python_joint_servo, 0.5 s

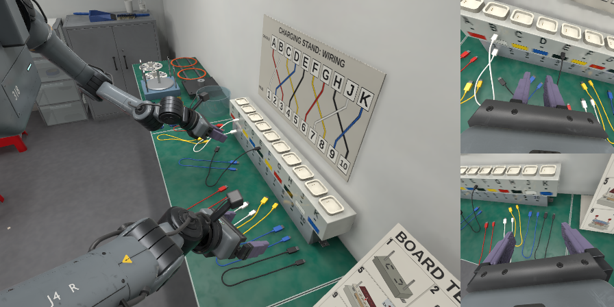R joints 39 84 -79 125 -2 -25 -103, 460 -313 196, 72 27 -64, 35 -94 0, 94. L joints 23 28 -62 105 37 -67 -145, 548 120 153, 76 6 -64, 8 -100 1, 30. Torso joints 523. Base. Camera 294 -663 713, 27 74 -61, 94 -34 1
right.servo_j([0.673, 1.473, -1.376, 2.181, -0.030, -0.432, -1.805])
right.gripper.move(0.094)
left.servo_j([0.397, 0.497, -1.088, 1.838, 0.642, -1.174, -2.536])
left.gripper.move(0.030)
torso.move(0.523)
base.move(0.000, 0.000, 0.000)

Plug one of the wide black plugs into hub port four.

right.servo_j([0.671, 1.472, -1.377, 2.179, -0.027, -0.432, -1.807])
left.servo_j([0.354, 0.730, -1.268, 2.042, 1.015, -1.185, -2.623])
torso.move(0.524)
